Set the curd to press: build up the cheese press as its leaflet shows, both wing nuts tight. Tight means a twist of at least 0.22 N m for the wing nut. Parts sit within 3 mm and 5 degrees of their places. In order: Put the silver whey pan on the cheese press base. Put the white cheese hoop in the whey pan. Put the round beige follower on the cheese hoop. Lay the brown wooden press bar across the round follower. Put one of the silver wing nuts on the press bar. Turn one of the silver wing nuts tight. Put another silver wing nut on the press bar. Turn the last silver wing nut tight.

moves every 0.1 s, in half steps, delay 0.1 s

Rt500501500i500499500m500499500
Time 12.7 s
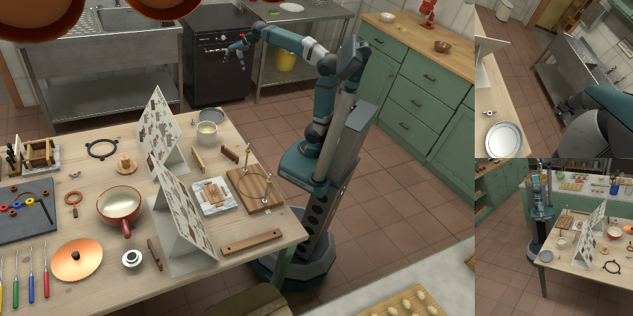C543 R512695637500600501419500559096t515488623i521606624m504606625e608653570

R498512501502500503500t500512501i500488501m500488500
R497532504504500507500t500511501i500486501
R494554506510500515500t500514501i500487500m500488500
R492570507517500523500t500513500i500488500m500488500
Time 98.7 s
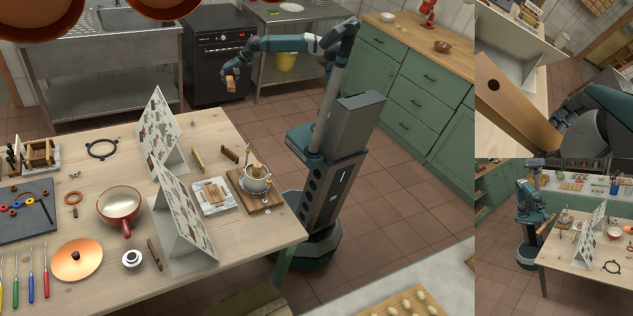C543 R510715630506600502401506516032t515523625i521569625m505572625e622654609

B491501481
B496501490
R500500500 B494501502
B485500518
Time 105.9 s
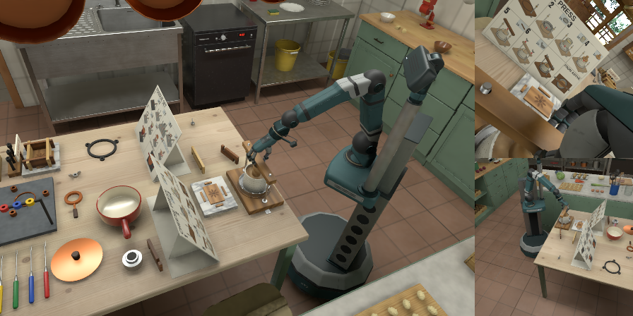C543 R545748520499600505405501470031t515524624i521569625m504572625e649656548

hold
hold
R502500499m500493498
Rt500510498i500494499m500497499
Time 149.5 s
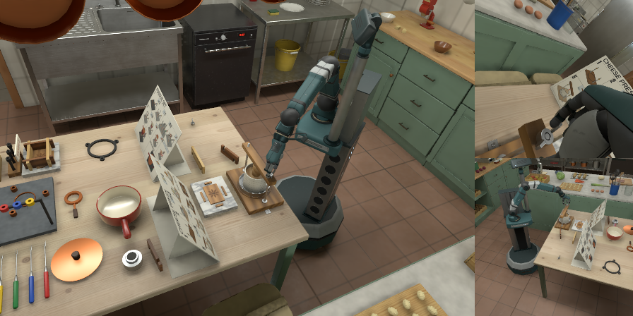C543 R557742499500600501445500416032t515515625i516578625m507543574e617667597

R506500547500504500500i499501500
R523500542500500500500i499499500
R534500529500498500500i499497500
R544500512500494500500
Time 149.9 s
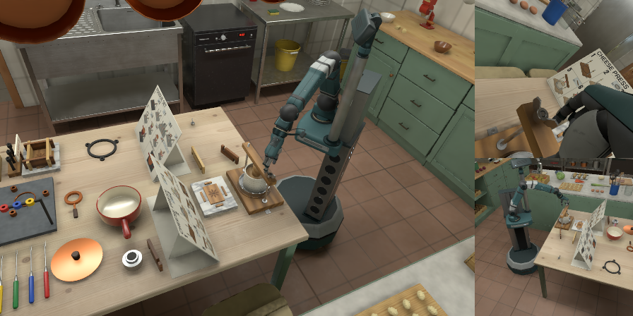C543 R557742508500600500443500418034t515515625i515584625m507543574e619663603

R544500494500492500500i500495500
R539500476500492500500i501494500
R524500461500492500500i501495500
R508500452502494499500
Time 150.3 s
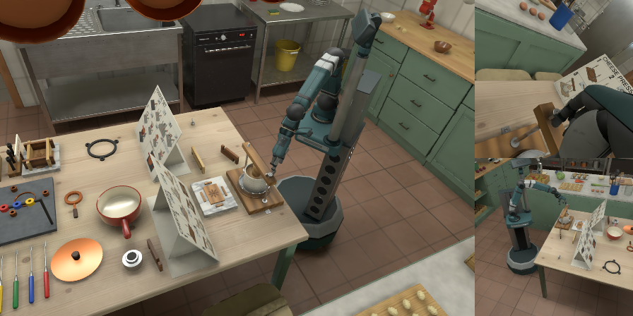C543 R565742508499600500447499415032t515514625i514579625m507543574e623662605

R491502455i501500500
R476502461500500500500
R463502475498504501500i501503500
R455500493498506501500i500504501
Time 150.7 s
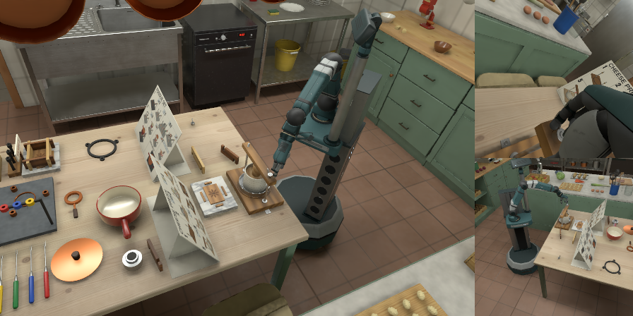C543 R564742499500600501449500414030t515514625i515575625m507543574e620666598

R457500513500508500500i500505501
R465500528500508500500
R479500541500506500500i499504500
R495500549500506500500i499502499
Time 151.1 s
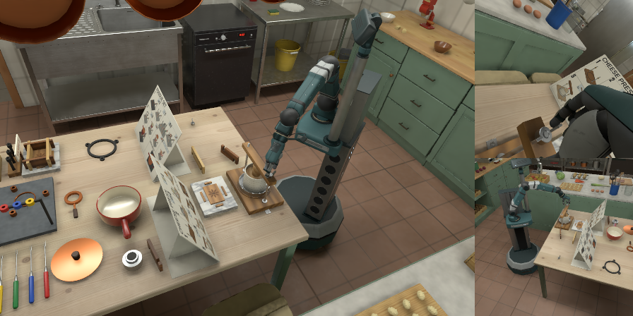C543 R556742500500600500445500417032t515515625i516579626m507543574e617667597

R514498545
R529500536500500500500i499498499
R539500522500496500500i499496500
R544500505500492500500i500495500
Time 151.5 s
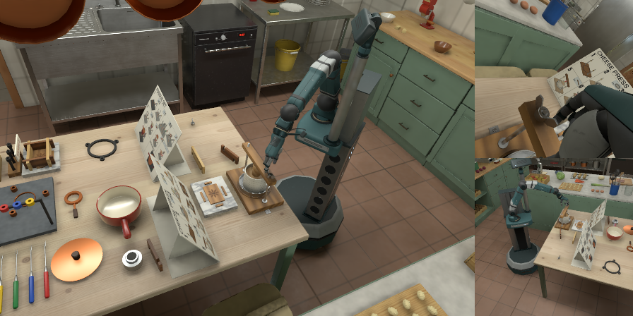C543 R558742508500600500443500418034t515515625i515584625m507543574e620663604

R541500487500492500500i501494500
R533500468502492499500
R518500458502492499500i501496500
R503502452
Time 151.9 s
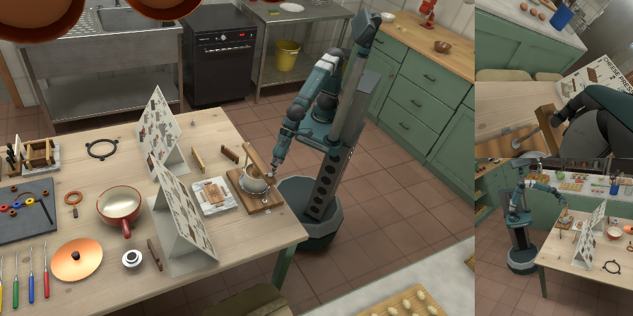C543 R565742507500600500447500415032t515514625i514578625m507543574e623662604

R485502456
R469502465500502500500i501503501
R461502483500504500500
R456500504498506501500i500505501
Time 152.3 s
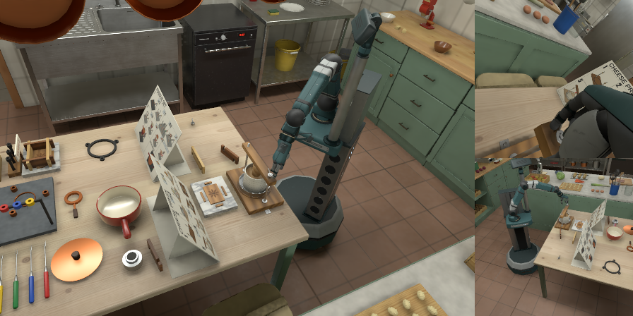C543 R563742498500600501448501414030t515514625i515575625m507543574e619666598

R462498521498508501500
R474500535500508500500i499504500
R486500537500506500500
R497500531
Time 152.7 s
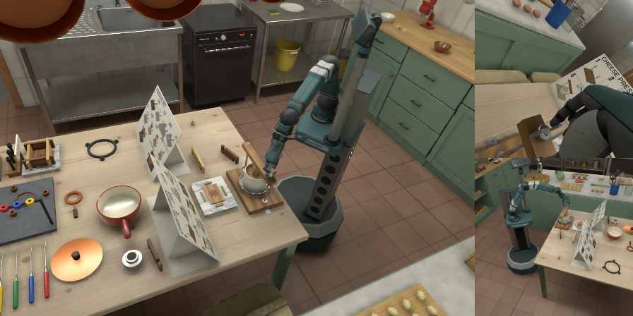C543 R556742501500600500444500417032t515515625i516580626m507543574e617667598

R503498521i499499499
Ri499497499
Ri499495500
Ri499493500
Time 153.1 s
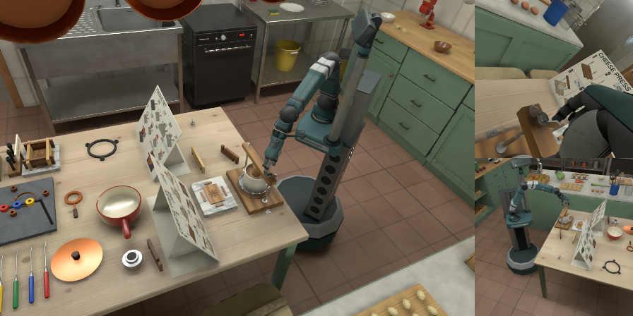C543 R556742505499600500444500417035t515515625i515585625m507543574e618665601

Ri499492500
R499498507i500491499
R502496515i500490499
R506494519i500490499
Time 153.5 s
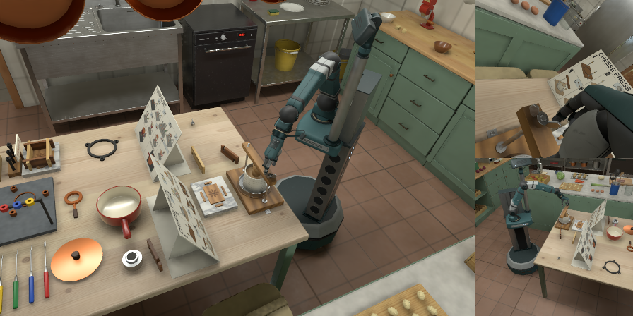C543 R556742505499600500444500417035t515514625i515584625m507543574e618665601

R509496520i500489500
R509496516i500486500
R507496512i500483499
Ri500480499
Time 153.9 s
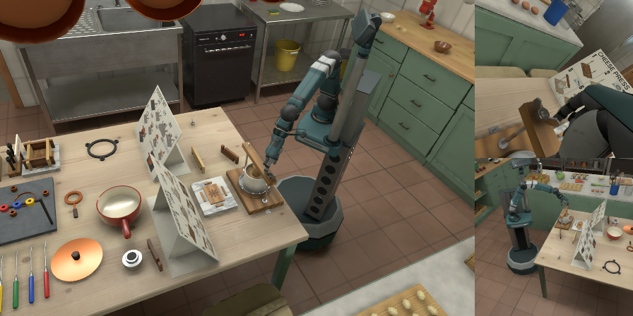C543 R557742507499600500443500418037t515514625i515588625m507543574e619663603

Ri501478498
Ri501477498
Ri502475498
Ri502474497
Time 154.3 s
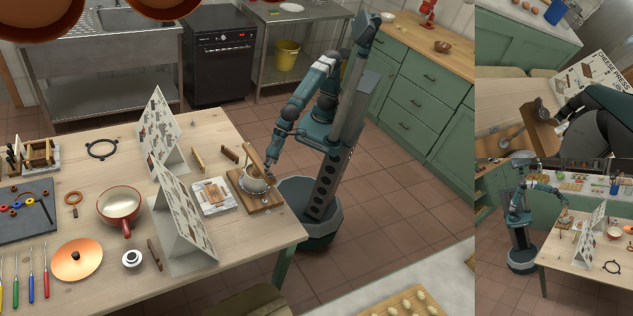C543 R557742507499600500443500418036t516514625i514588625m507543574e620663603

Ri502473497
Ri502472496
Ri503472496
Ri503471496
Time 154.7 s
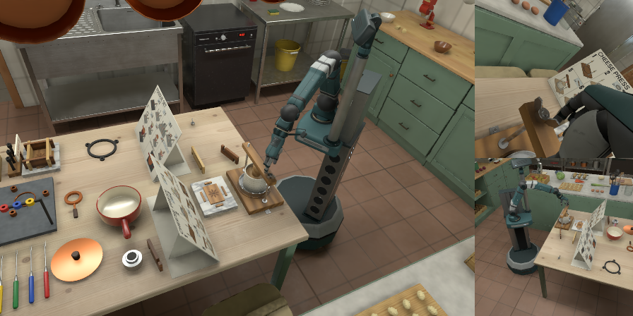C543 R557742507499600500443500418035t515514625i514585625m507543574e620663603

Ri503471495
Ri503470495
Ri503470494
Ri503469494
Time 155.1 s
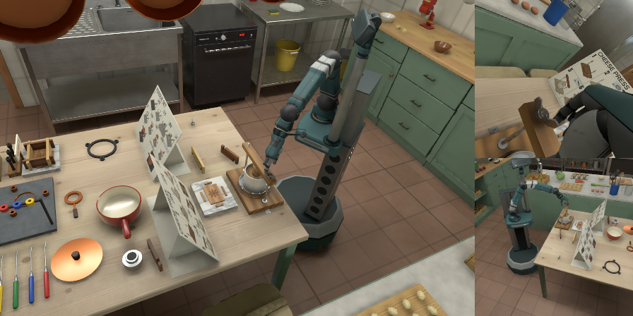C543 R557742507499600500443500418034t515515625i515584625m507543574e619663603

Ri503469494
Ri503468493
hold
R510496513i503468493
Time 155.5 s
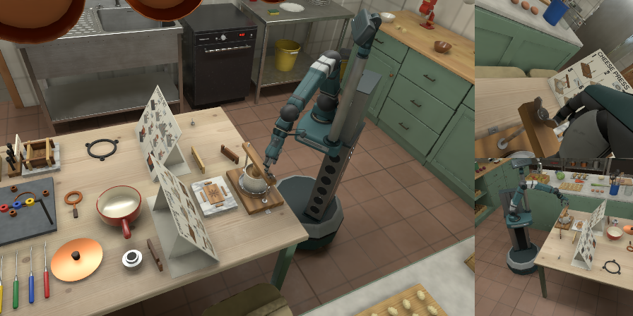C543 R557742507499600500443500418034t515515625i515583625m507543574e619663603

R510496515i503467493
hold
Ri503466492
hold
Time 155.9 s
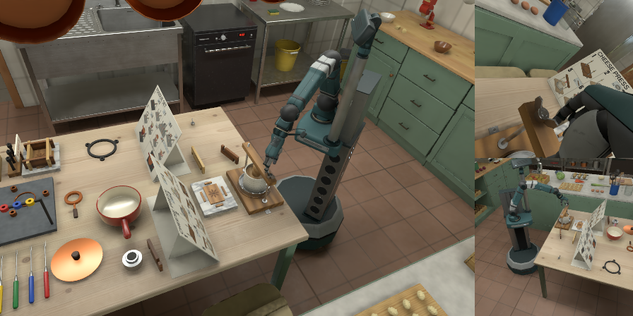C543 R557742507499600500443500418033t515515625i515582625m507543574e620663603

Ri504465492
R504496507
R494496494i505464491
R491486489i504466491
R495466496
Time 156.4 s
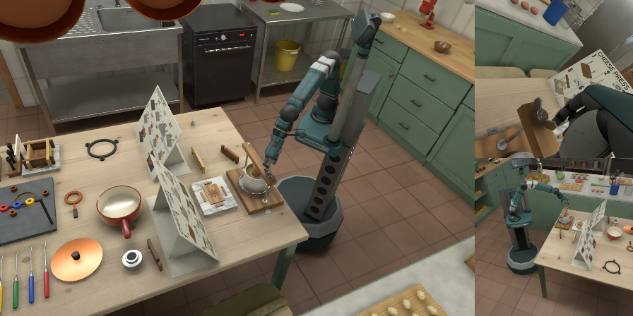C543 R556742506499600500443500418031t515515625i516576625m507543574e619664602

R499456507t499504500i499495499
R499460519498502501500t500505500i499506501
R483478532498506501500i498518504
R463490553500512500500t500506500
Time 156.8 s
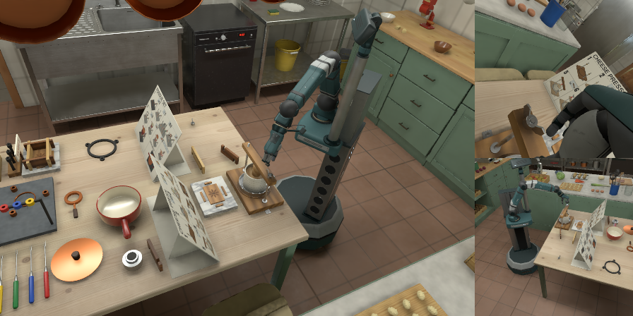C543 R555736507499600500443500418022t515517625i516564624m507544574e619664603

R452490575500516500500t500504499i500496500
R445488590500518500500t500512497i501484497m500500498
R438492594502520499500t500504500i500498500m499500500
R432496595502522499500t501512498i501493498m500500498
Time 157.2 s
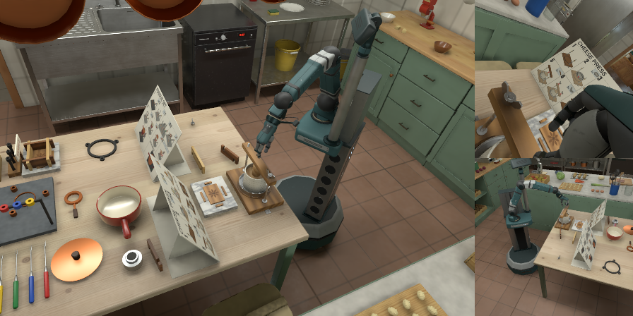C543 R546734520499600500435499424016t515524624i516568625m507543574e619661609

R430502596500522500500t500495501i499506501m500500501
R427506595500522500500i499504501m500500501
R426510594500522500500
R423514591500522500500t500497501
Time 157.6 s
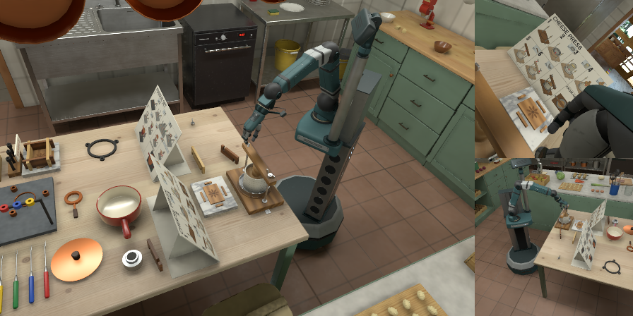C543 R533734539500600500424500436015t515526624i515568625m506543573e618659616

R423516591501522502500
R423518591501520502500
R424520590502520499500
R424522590500520500500
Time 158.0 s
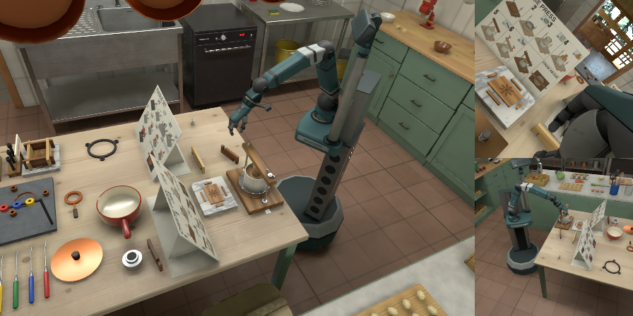C543 R518737556499600500415499448019t515523625i515570625m506543574e613660619

R427524591500520500500
R428524593501520502500
R430526592500520500500
R431528593500520500500
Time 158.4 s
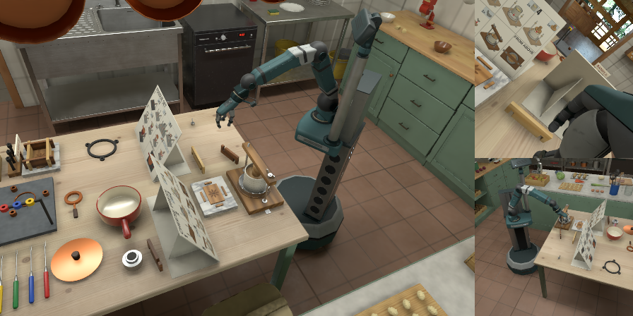C543 R503742574500600500408500461019t515523625i515570625m506544574e606663621

R433530594501520502500
R436530595501518502500
R438530594501518502500
R439530596501518502500
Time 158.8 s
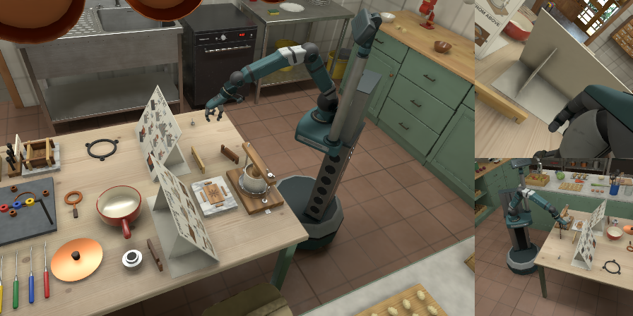C543 R489748592500600500403500474019t515523625i515570625m506544574e597667625

R440534598501518502500
R442536597500518500500
R442538594500518500500
R442540594501516502500
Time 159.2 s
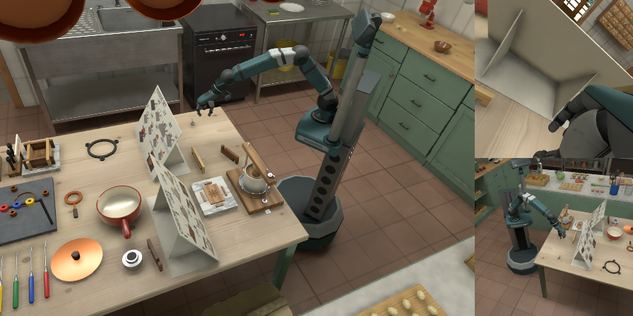C543 R477755611500600500401500487019t515523625i515570625m506544574e588673630

R445544595501514502500
R448550591501514502500
R453558581501514502500
R460566568501510502500
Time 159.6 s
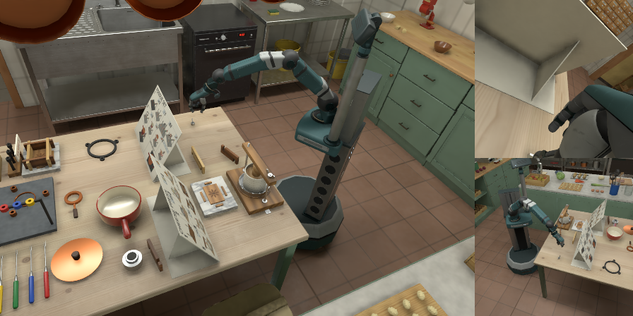C543 R466764629500600500400500498019t515523625i515570625m506544574e578683636

R471562551501508502500
R481550531
R493530516
R498516505
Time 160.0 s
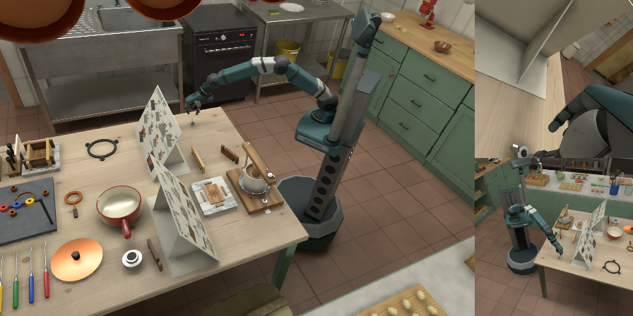C543 R459776640500600500400500503019t515523625i515570625m506544574e571693640

hold
hold
R501498502
hold
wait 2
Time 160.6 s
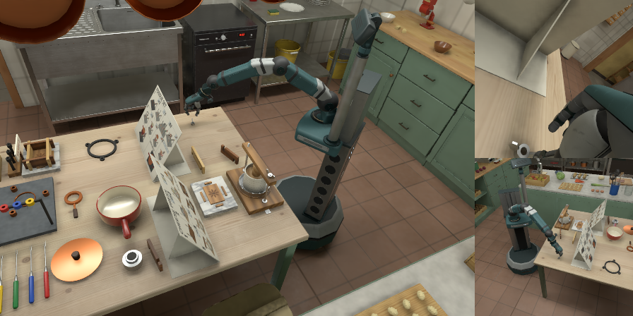C543 R459778641500600501400500503019t515523625i515570625m506544574e570694640

hold
R504516495
R505536493
R505554493
R503560496
R503550496
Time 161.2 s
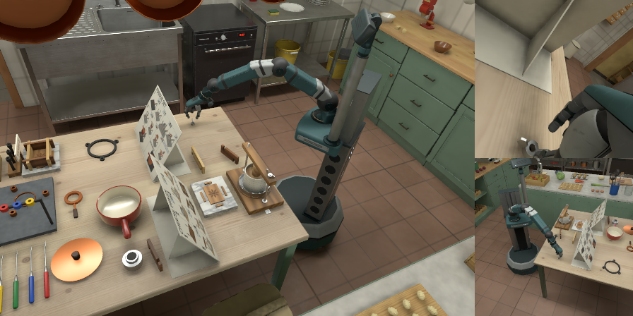C543 R459784640500600500400500503019t515523625i515570625m506544574e569695640

R502536499
R500518500
R500508500500500500500
hold
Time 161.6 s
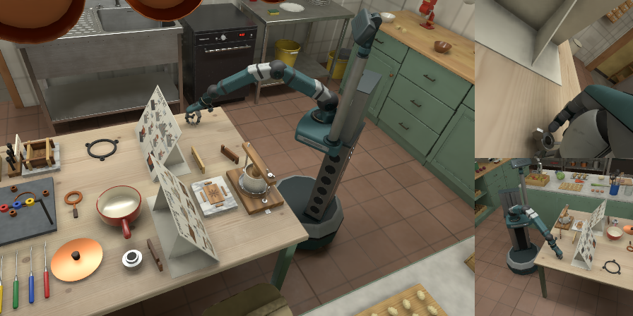C543 R460792639500600500400500503019t515523625i515570625m506544574e567699640

Rt500506500i500495500
hold
Rt500506500i500495500
Rt500505500i500495500
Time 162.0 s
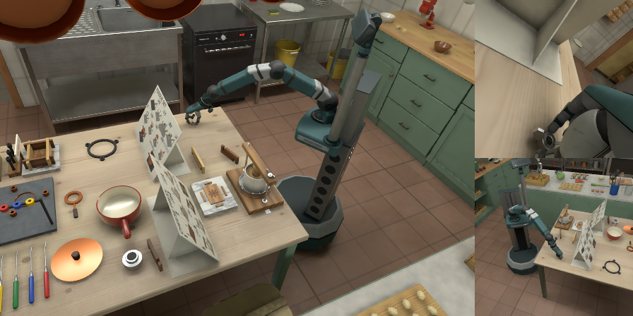C543 R460792639500600500400500503013t515527625i515567625m506543574e567699640

Rt500505500i500495500
Rt499505500i500494500
Rt500503499i501496499
Rt500507497i501493497m500500498
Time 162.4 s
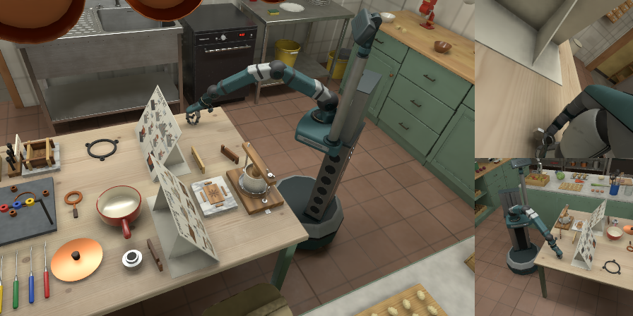C543 R460792639500600500400500503008t515531625i515564626m506543574e567699640

Rt501511496i502490496m500500497
Rm500500497
Rm500500497
Rm500500497
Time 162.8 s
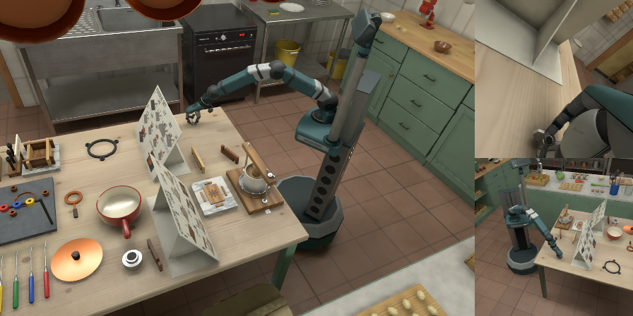C543 R460792639500600500400500503006t515532624i516562625m506544571e567699640

Rm500500497
hold
Rm500500497
R500494500
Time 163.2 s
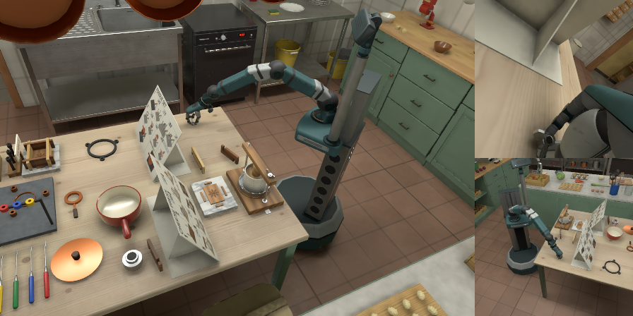C543 R460792639500600500400500503006t515532624i516562625m506544568e567699640

R502476499
R504452495t502510497m500500497
R508424489500498500500
R512404480500496500500
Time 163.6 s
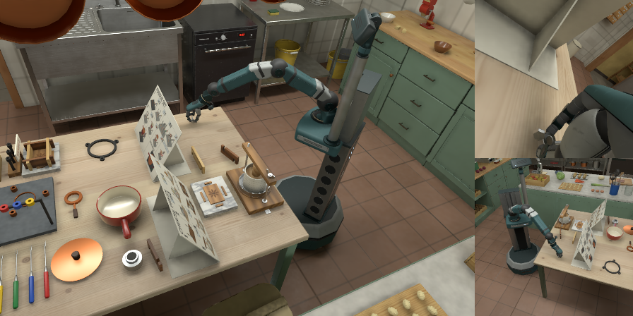C543 R460786639500600500400500503006t515532624i516563625m506544565e569697639

R520398466500494500500m500501499
R530406451500492500500
R537420436500490500500
R544434423499488498500
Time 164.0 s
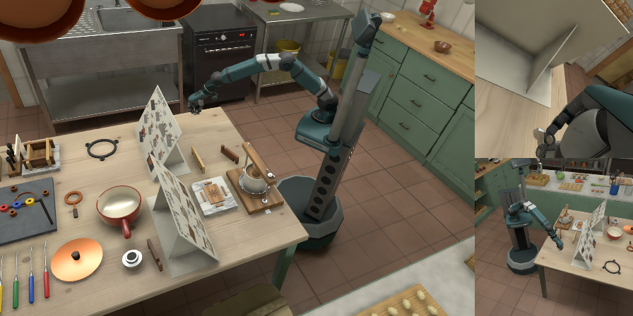C543 R465766631499600500400499498007t516532624i516563625m506545563e576685637

R552446416501486497500
R557454413502484499500
R562458413500484500500
R564460414499484498500
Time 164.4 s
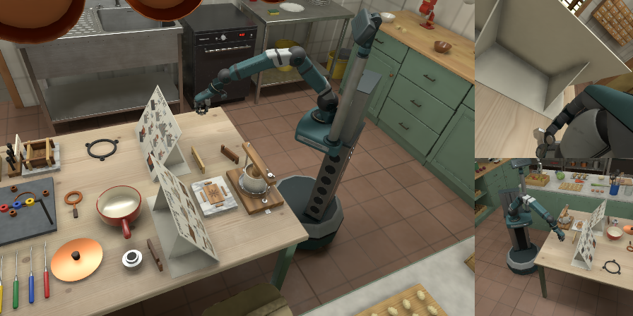C543 R476755614499600501401499488007t516532624i516563625m506545563e586675631

R567460415499484498500
R570462415499484498500
R571464417499484498500
R572464416500482500500
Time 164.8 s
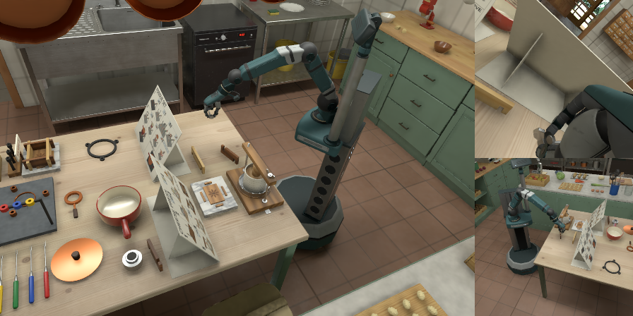C543 R489748598499600500403499477007t516532624i516563625m506545563e597667627

R572466416500482500500
R574466415499482498500
R574470415499482498500
R574472415499480498500
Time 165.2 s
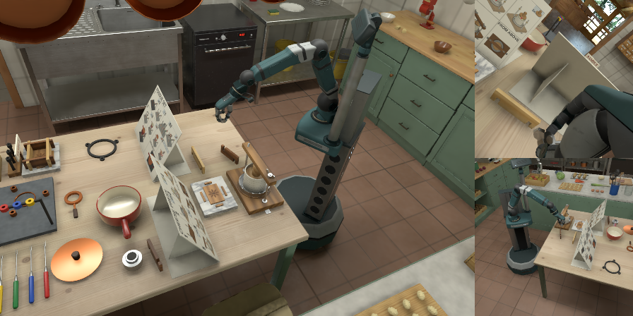C543 R504741581499600500407499464007t516532624i516563625m506545563e608661625

R574476415500478500500
R575480413500478500500
R576490410499478498500
R576498410499478498500
